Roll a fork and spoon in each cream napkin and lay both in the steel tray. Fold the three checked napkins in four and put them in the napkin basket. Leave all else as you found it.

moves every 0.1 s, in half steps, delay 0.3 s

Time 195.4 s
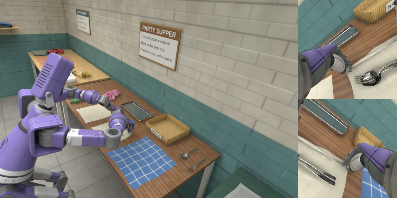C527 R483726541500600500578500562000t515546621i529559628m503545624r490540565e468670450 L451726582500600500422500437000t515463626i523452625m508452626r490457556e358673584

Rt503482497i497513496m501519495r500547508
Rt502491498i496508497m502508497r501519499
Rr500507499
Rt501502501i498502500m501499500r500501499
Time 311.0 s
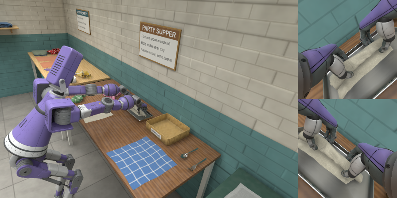C527 R503729619497599511563494577028t515523625i521567625m504565626r488567622e441671540 L485729642509599495411506455029t515478625i521432626m504434626r487433621e394672599

R501504496497502500500t500506500i500494500m500494500r500495500e513504485 Lt500494500i500506500m500506500r500505500
Rt500506500i500494500m500494500r500494500e500498500 L500500500t500494499i500507499m500506499r500505500
R500500500500500500500t500506499i500494499m500493499r500494500e490496510 Lt500493499i500507499m500507499r500505500
R500500500t499507499i500493499m500493499r500494500 Lt499497499i499507499m500507499r500505500
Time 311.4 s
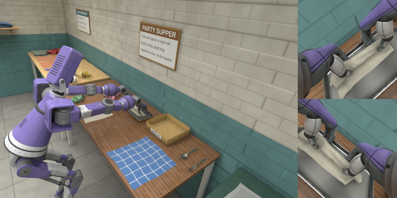C527 R503729619497599510563494577015t515530625i521560626m504558626r488561622e443672538 L485729642509599495411506456017t515472625i521439626m504441626r487439621e395671598

Rt499507499i500494500m500493499r500494500 Li499507499m500507499r500505500
Rt500505500i500494500m500493499r500494500 Li499508499m500508499r500505500
Rt500503499i500492498m501497498r500495499 Li500508499r500505500
Rt500511497m501495497 Li500508498r500505500
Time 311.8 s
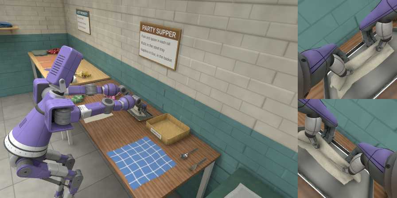C527 R503729619497599510563494577006t515533625i521555626m503553627r488553622e442671539 L485729642509599495411506456014t515473625i521443626m504446627r487446622e395671598

Rt501518495i499491497m501493497 Lt500491498i500505498m501504498
Rt501523493i498489496m501492497r500499500 Lt500485497i499508497m501505497
Lt501479495i499510496m501506497
Lt501478495i499511496m501507497
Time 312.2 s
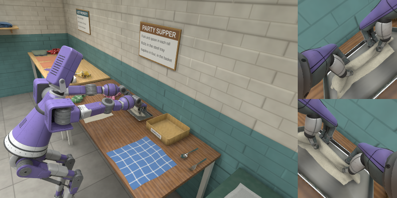C527 R503729619497599510563494577005t516531626i522552626m504551626r488548621e442671539 L485729642509599495411506456012t515476625i522447626m503451627r487452622e395671598

hold
Lt501479494m501508496
Lt500481495
Lt500480495
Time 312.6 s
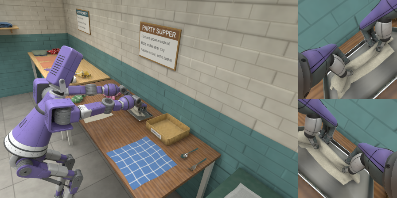C527 R503729618497599510563494577004t516532626i522552626m504550627r488547622e442671539 L485729642509599495411506456011t516474625i522446626m504449627r487453622e395671598

R502500501501500498500 L502500501501500498500t500487497i498508497m500506497e490514515
R503500505504500495500e480496518 L502498504504498495500t500485497i498509497m500507497e467530537
R503500505504500495500e471494526 L499498502508500491500t500487497i498508497m500506497e450542555
Re480496515 L498500499510500488500t500485497i499509497m501507497
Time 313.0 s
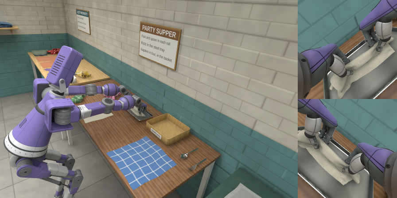C527 R503729618497599510563494577004t516532626i522552626m504550627r488547622e442671539 L485729642509599495411506456011t516474625i522446626m504449627r487453622e394672599

L500498497510500488500t500483496i499510497
Lt500482495i499511496m501507496
Lm501507496
Lt500486497i499509497m501506497
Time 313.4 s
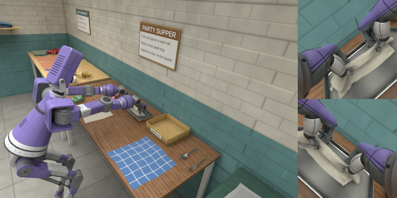C527 R503729619499599512563491577004t516532626i522551626m504550627r488547622e438670543 L485728643515599501412514456011t516474626i521446626m503450627r487453622e385680609

hold
hold
R502502501501500498500
R502502501500500497500
